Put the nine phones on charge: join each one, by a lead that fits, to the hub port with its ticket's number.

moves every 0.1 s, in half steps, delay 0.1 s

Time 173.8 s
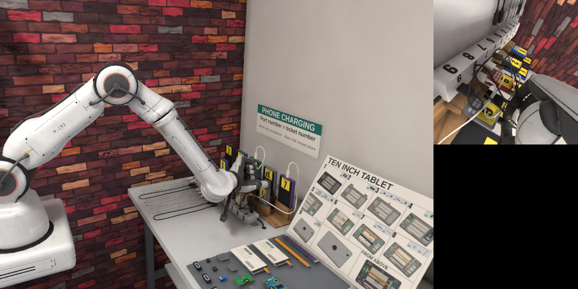C518 R549627539592520535464504593000t522555655i527578656m509563593r486560582l469558575e437531468

Rt502490500i498510500m500500509r500497510
R498498499t501490501i498510501m499501505r500499507l501499505
Rt500496500i498506501r500500503l501500502
Ri499503501m500500503r500500502
Rt500501500
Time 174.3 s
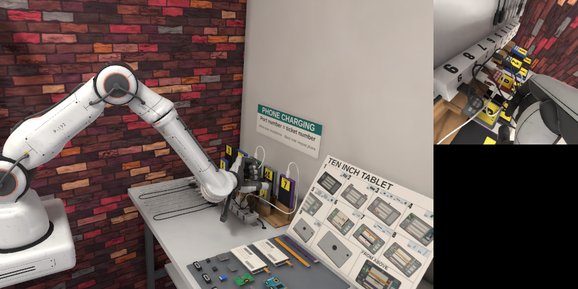C518 R549627539592519535464504593010t525545654i525589656m509563603r486557593l470556584e437531468

Rm500499502l500500501
Ri500499500
hold
Ri500498500m500500501
R494496498i500498500
R473486491
R451476484503502503500i500498499
R433472486511512512500
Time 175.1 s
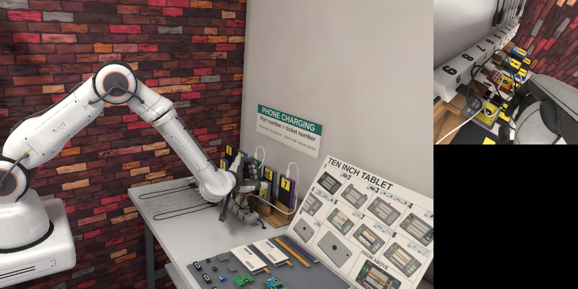C518 R547626538592519535464504593008t524546654i525588657m509562605r486557594l469556585e436529467

R426478495518522523500
R423486502524530529500
R428494502529536533500
R435500500531538533500
R439502499532538531500
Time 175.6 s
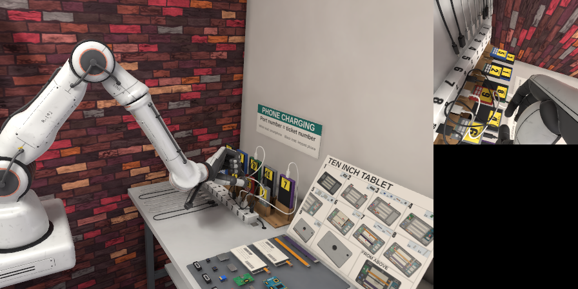C518 R528623536592534520486481597007t524546654i525588656m509562605r486557594l469556585e422517469

R442504498531538529500
R440506497531540529500
R440506497531540529500
R441504495531540527500
R439506495532540525500
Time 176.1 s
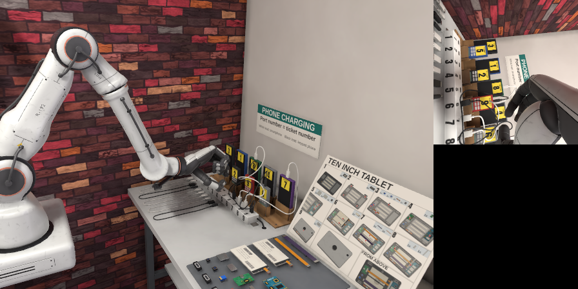C518 R511625535582557502529455584007t524546654i525588656m509562605r486557594l469556585e409511474

R438506497534540526500
R442508498534542524500
R449510502532542523500
R460516508533542521500
R474520515533544521500
